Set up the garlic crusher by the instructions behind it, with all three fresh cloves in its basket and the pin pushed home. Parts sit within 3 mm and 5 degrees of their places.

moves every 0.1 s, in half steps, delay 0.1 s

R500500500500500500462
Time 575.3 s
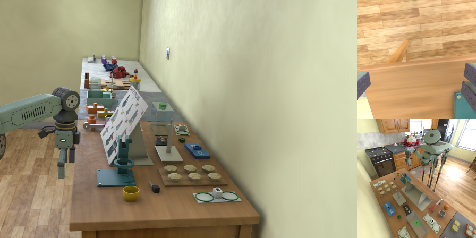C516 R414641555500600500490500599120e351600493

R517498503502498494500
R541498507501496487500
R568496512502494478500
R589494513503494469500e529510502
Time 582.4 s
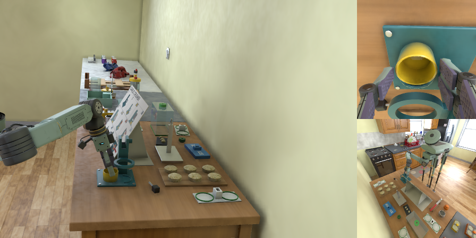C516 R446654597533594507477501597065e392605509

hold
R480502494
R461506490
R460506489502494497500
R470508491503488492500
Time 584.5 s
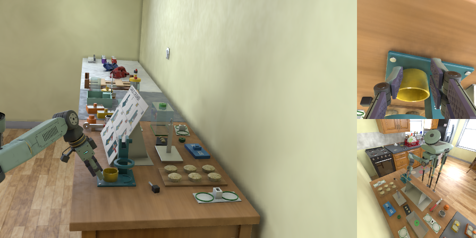C516 R435658593544586524452500588040e375619495

R514500504
R527500505
R535500508
R535500508
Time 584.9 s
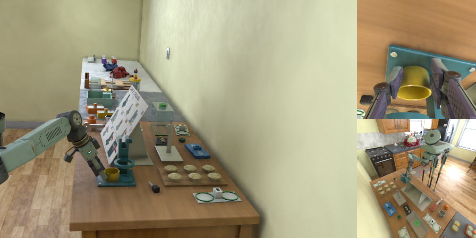C516 R439658594544586524452500588040e377619496

R535500508
R535500508
R533502507
R527502505
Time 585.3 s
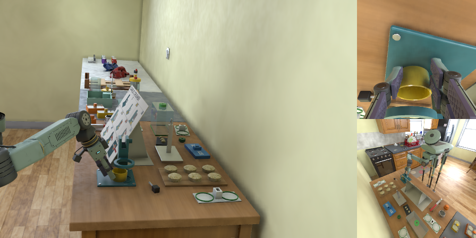C516 R446658595544586524452500588040e382618499

R517500503
hold
hold
hold
R485480493500500500505
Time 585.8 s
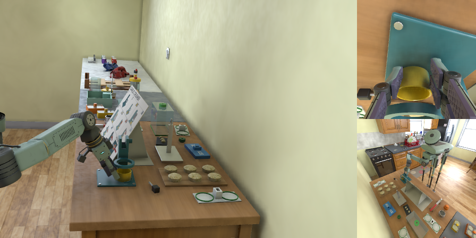C516 R449658596544586524452500588040e384618500

R468460487
R453442480
R451430483502498501535
R468408520516496508500
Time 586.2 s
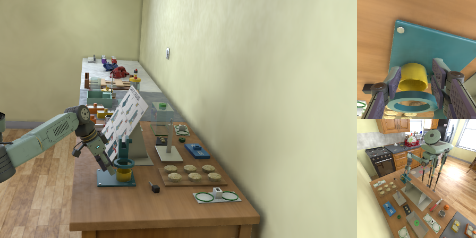C516 R443651594544586524452500588045e379615498

R487388562530492516500
R491372585538486522500
R483366584541482521500
R470362573543478522500
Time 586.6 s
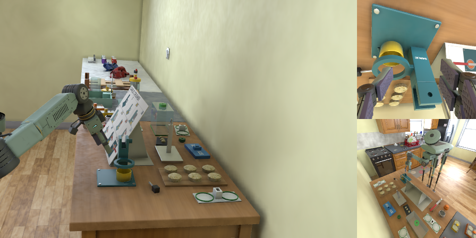C516 R438629603534584541448480583072e384612501

R459356564545472526500
R448352552546468529500
R443354535544464528500e550506541
R437350517546460529500e549508543
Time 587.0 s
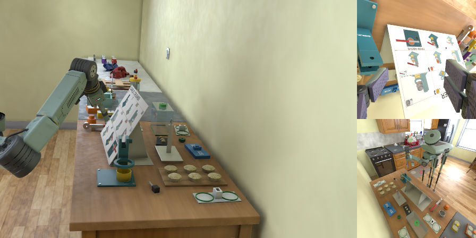C516 R430599616510571570442448562080e395612509

R436352500546456529500e551514547
R437354477547452530500e553520550
R442362456546450529500e549522550
R452370437547446527500e550524555
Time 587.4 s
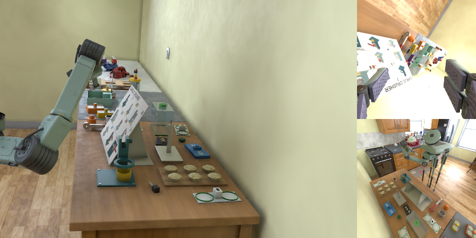C516 R417568617473544586442422523080e405614519

R463378417548442528500e550524560
R479396399547440527500e548526563
R496408384548438525500e544528566
R516430373549436524500e542528569
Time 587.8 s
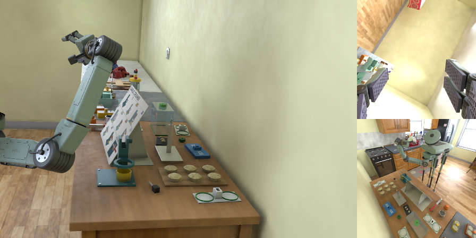C516 R408543600435508576459413474080e415619530

R538450365551434525500e539530572
R562474361552434526500e540534580
R575496374550440522500e531532574
R557504418534460514500
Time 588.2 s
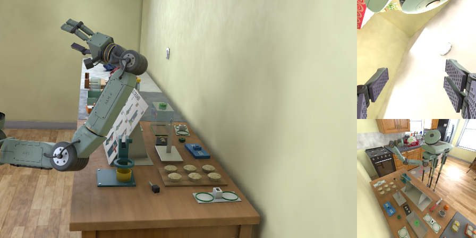C516 R415532572411475537494425434080e422624544

R524504470513484506500
hold
R500500500
R494498501501494498500
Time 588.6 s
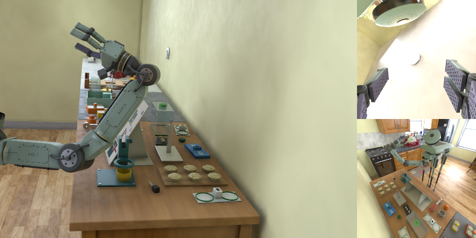C516 R422532561408465517511436424080e425627550

R455490500507474485500
R415482500514450471500
R403488493521440463500
R414504479524438463500e509468586
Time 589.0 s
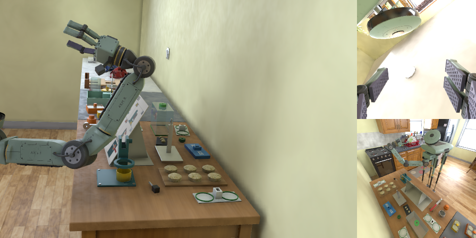C516 R413530561403474498518438423080e426624558

R433522464525438464500e506474596
R450534459527440465500e501476619
R468550456531442465500e492482632
R488562455534444469500e481486635
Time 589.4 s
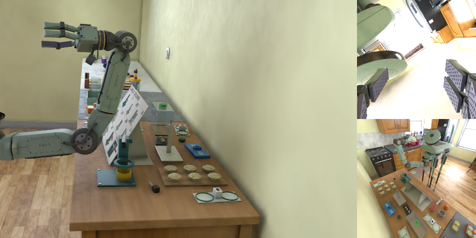C516 R398534555411504454536445425080e428618579

R510576459534446472500e471486636
R525586468538446474500e460486634
R540598482541448476500e448484631
R550606496542452479500e442488622
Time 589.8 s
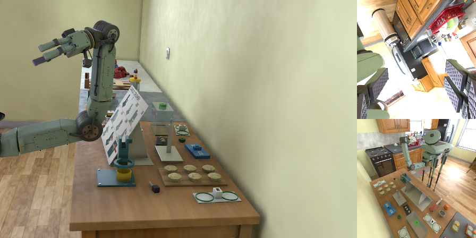C516 R399549546438535429555454430080e422616606

R557614515543454485500e430486619
R560620533544456487500e416484617
R560626555545458493500e401482615
R556630573544458497500e389476608
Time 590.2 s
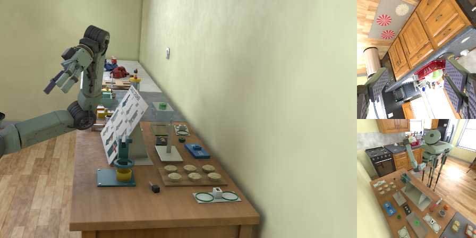C516 R410573548468563429572467439080e408613631

R545630590544462502500e377476597
R532632606543464506500e373472581
R517630619543464511500e369476569
R500622623536464514500e374480553
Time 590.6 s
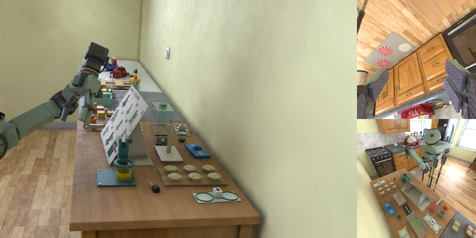C516 R420601566484583446588486454080e383609651

R488582601524464511500e389492541
R483542579515458502500e404498529
R479520574510448499500
R476520582508440498500
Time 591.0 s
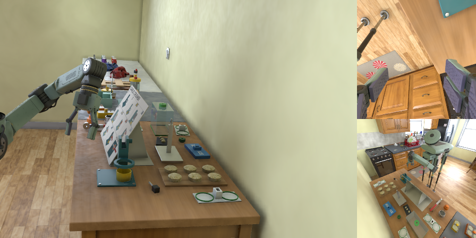C516 R419619587489590458597500475080e359607661

R474524593510434499500
R473526594509434501500
R472526593508434503500
R472526593510434504500e397502487
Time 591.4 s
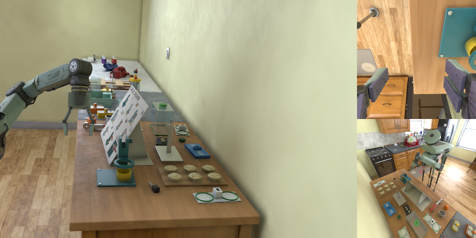C516 R413624604508593464598499519080e333608663

R472526593508434505500
R473526592508434505500
R473526592507434507500
R473524587506438506500
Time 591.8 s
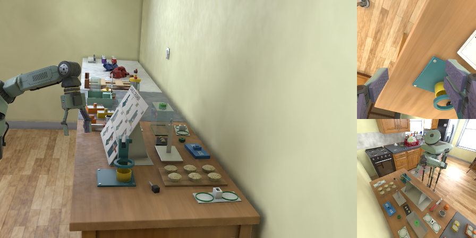C516 R407630627521595478573499568080e313608659

R478520572504450505500
R486512548504466505500
R494506525502482504500
hold
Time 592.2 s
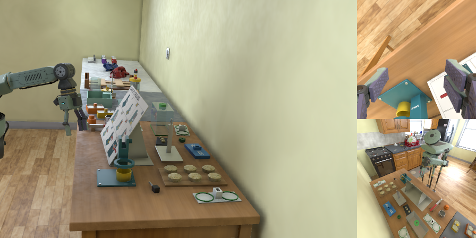C516 R402634642524596489543500590080e302605654

hold
hold
B500501500
B501503501
B502507501
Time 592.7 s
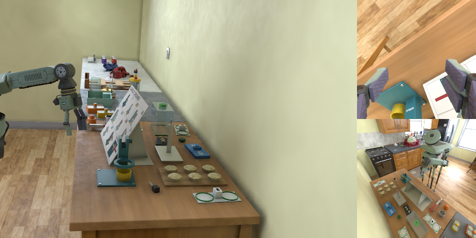C516 R402634643523597490541499591080e302604654

B503511502
B504515502
B505519503
B506523504
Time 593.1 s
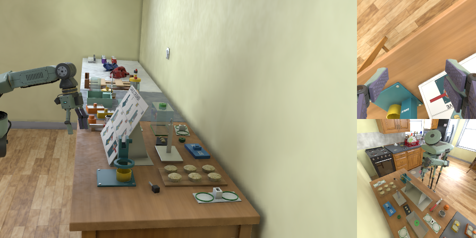C516 R402634648523597490541499591080e302604659

B506526505
B507529505
B508531505
B509534506
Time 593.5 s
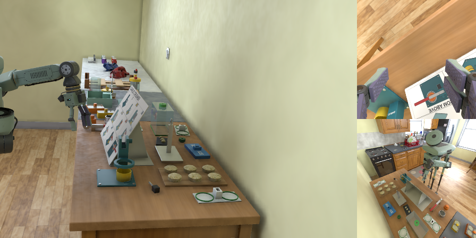C516 R402634660524597490540499592080e303604670

B509537506
B510540507
B510541507
B511542507
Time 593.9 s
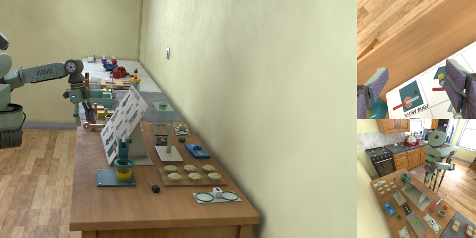C516 R403634676524597491538499592080e303604686

B511544507
B511545508
B511546508
B512546508
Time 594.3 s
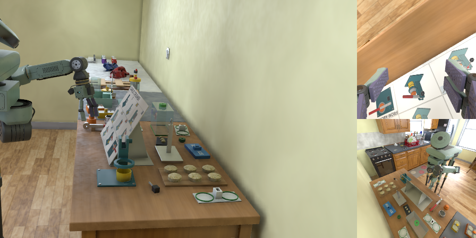C516 R404634700524597491536499593080e303604705

B512545508
B511545508
B511544507
B511543507
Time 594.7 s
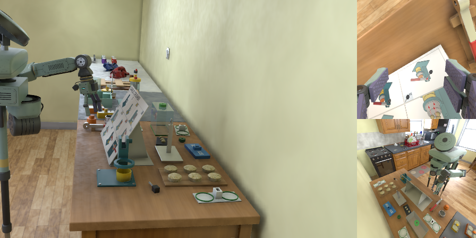C516 R403634720524597492534500594080e303604726

B511543507
B510541507
B510539507
B509536506
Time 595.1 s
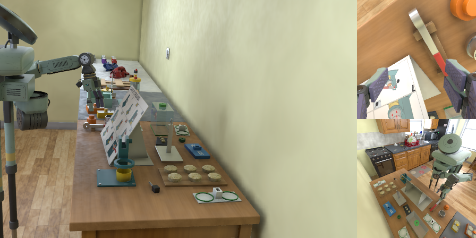C516 R403635744524597492532500595080e302604744

B508533506
B508531505
B507528505
B507525504
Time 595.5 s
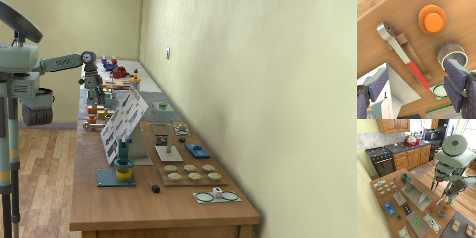C516 R402634760524597493530500595080e301604759

B505521504
B504517503
B503514502
B503510502
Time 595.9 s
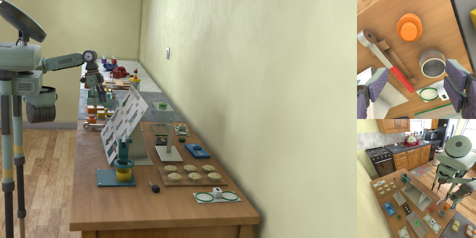C516 R401634771524597493529500596080e301604769

B502506501
hold
hold
R503502500
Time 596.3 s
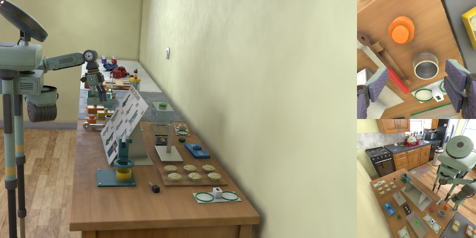C516 R401634774524597493529500596080e301604772

R513512500500506506500
R524524502504512511500
R539534504506516518500
R547540506509520521500
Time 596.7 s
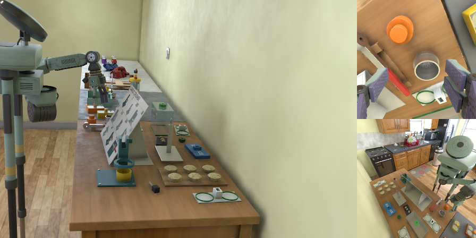C516 R403637774520598493533500594080e304603774

R550544506510522522500
R546544505510520519500
R534546503508514515500
R523548501505510509500
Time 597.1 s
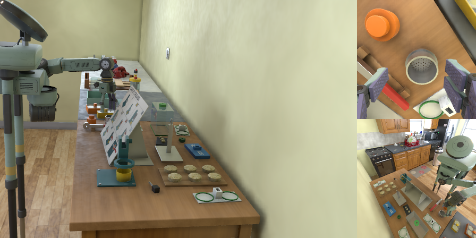C516 R413646776504600497546500589080e321599780

R512544502
R503534500
R500520500501500498500
hold
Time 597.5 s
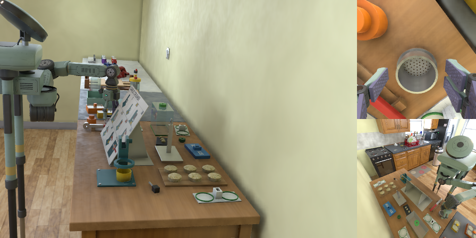C516 R417655776500600499550501587080e327601782

hold
R500498500500500500472
hold
hold
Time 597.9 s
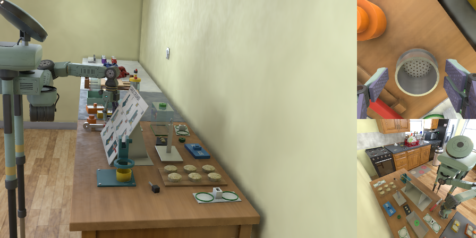C516 R417656776500600500550500586078e326601782

hold
hold
hold
hold
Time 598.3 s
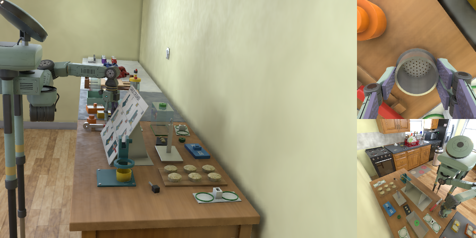C516 R417656776500600500550500586057e327601782

hold
R499500502500500500493
hold
hold
hold
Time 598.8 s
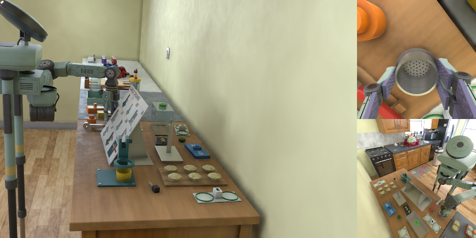C516 R416656776500600500550500586057e326601782

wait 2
R500470500e504494498
R498440496500502500500
R497422479500514497500
R494420461498528496500
